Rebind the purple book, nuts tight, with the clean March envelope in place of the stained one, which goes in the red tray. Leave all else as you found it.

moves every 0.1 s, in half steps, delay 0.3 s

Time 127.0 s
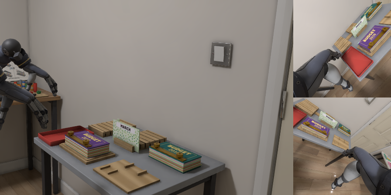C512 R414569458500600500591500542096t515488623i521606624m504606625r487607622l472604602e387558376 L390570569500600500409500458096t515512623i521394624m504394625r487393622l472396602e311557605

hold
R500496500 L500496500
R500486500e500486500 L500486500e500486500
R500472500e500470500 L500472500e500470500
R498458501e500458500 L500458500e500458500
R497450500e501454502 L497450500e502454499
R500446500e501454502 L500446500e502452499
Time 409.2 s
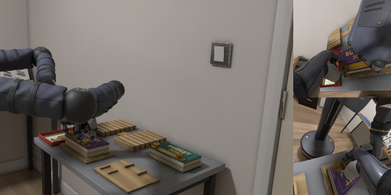C512 R448602520501600500404501529009t514529624i517562625m506543568r490540561l479539555e458550440 L429602543499600500435500424008t515470624i516436624m507457568r490460560l479460555e382532595

R499500498501596502500t503513496i500488496m500500497 L499500498500596500500
R499500498501584502500t502510497i501491497m500501498l500501499e487476446 L499498498499586498500e439484540
R498500501503554500500t501507498i501493498r500501499l500501499 L500498500499554498500m500499498r499499499l500499499
R498498501503522500500t501505499i501495499m500501499 L499498498499522498500
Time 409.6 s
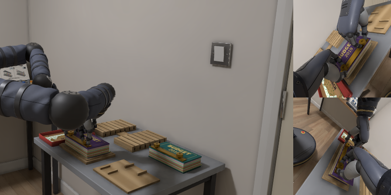C512 R448602520501600499442501581009t515529624i516563625m506543565r490540558l479540552e457548426 L429602543499600501402500479008t515469624i516436625m507457565r491459558l479460552e371529605

Rt502510498i501492498r500502499
Rt502514496i501488496l500501500 Lm500499500r500499499
R499500498500502500500t502512497i501489497 L499498498498502501500
R499500498497526500500t501510498i501492498 L499498498500526503500
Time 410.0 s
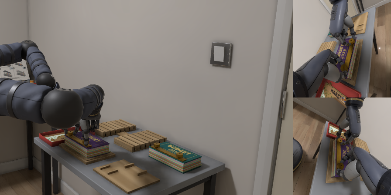C512 R448602520500600501471499596011t515528624i516563625m506545563r490541557l478541551e455545418 L429602543501600501401500513009t515469624i516436625m507456563r490458557l478459551e363527611

R499500498497554500500t501509498 L499500498501552502500
R499500498500566500500t501508498i501493498 L499500498500564500500e487466500
R499500498500566500500t501504499i501495499 L497500500500566500500t504483494r500499499
R500500500500560500500t501503499i500497499m500500501r499500501l501499501 L499498498500562500500t504483495i502517495
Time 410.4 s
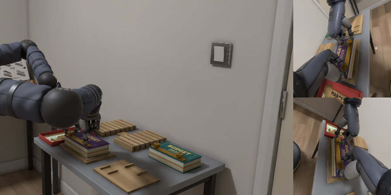C512 R448602520500600499490501599010t515529624i515563625m506545563r490543556l478542551e454544417 L429602543499600501405499531009t514469624i516436625m507455563r490458556l478459551e361525612

R500500500500556500500t501502499m500500503r499500502 L500498500499556498500t504482494i502518494e498512504
R500500500500552500500r500499503l501499502 L500498500499550498500t503485495i501515495e494552515
R500500500500532500500t501507499i501492498m500500503 L499498498500532500500t502491498i500508498m500500499
R500500500500512500500t502512497i502487496m500500501r500500501 L499500498500512500500t502493498i501506498
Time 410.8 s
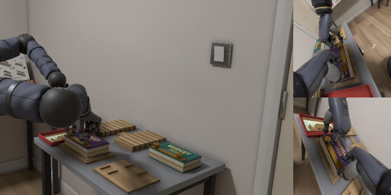C512 R448602520500600500534500594011t515528624i515564625m506545564r490542557l478541552e454544418 L429602543500600501428499569009t515469624i516436625m507455563r490457556l478459551e360521611

Rt501508498i501492498m500500499r500501498l500501499 Lt501494498
Rt501508498i501492498m500500498l500501498 Lt501493498
R500500500500504500500t501508498i501491498m500501498r500501498 L497498500500506500500t501488497i501510497m500500501
R499500498500530500500t501509498m500501498r500501498 L497498500500532500500t502486496i502512496e498546507
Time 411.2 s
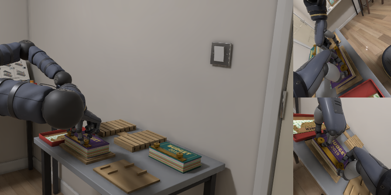C512 R448602520500600500547500588010t515529624i515563625m506544566r490542559l479541553e455545419 L429602543500600500438500579010t516471624i515435625m507455562r490457556l478459551e360527613

R499500498500558500500i501490497l500500499 L499500498500558500500t502484496i503515496
R500500500500574500500t501508498i502491497e513510559 L499500498500572500500t502483495i503516495
R500500500500578500500 L499500498500578500500i503517495
R500500497499578498500t503507499i501494499 L499500498500580500500t502486496i502516496
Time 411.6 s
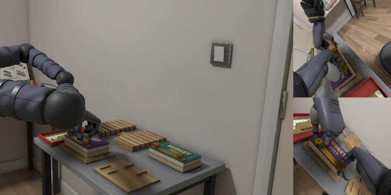C512 R448602519500600500560500580010t515529624i515564625m507545563r490543556l478542551e455546421 L429602543500600500451500587009t516470624i515435624m507455563r490457556l478459551e360531613

R500500497497576500500i500494499 L499500498500576500500t501493498i501509498m500500499
R499500498498550501500t502509498i500492498e503508554 L497500500500550500500t501492498l500499500
R499500498500520500500i501491497
Rt502506498i500493498 L497498500502504499500
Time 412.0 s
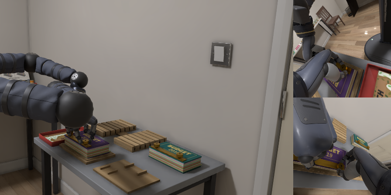C512 R449602520500600500596500529010t515529624i516563625m507545563r490543556l478542551e458551438 L429602542500600500512500599010t515470624i516436625m507455563r490457556l478459551e369543607

Rt502505499i500495499 Lt502489497
Rm500499501r500499501l501500501 Li501510497m500500501
Rt501503499i500497499m500500501l500500501 Lt501493498i500506498
Rt500501500i500499500m500501500r500501500l499500500 L497500500500498500500t500499500i500501500m500500499
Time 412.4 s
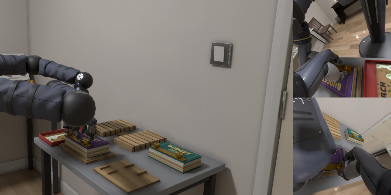C512 R448602519500600500598500521010t515529624i515563625m507545563r490543556l478542551e458551441 L429602542501600500521500598010t515470624i516436625m507455562r490457556l478458551e371543606

R497500500500490500500t499499500i500501500m500501499r500501499l500500499 L497500500500490500500t500501500i500499500m500500499
R499500498500470500500t500497500i501502500 L500500500500470500500t500503500i500497500
R499500498500446500500t500496500i500503500 L500500500500446500500t500503500i500496500e465478526
R500498500500424500500t500495500i500504500m500499502r500499501l500500501 L500498500501422502500t500505500i500495500m500501502r500501501l500501501
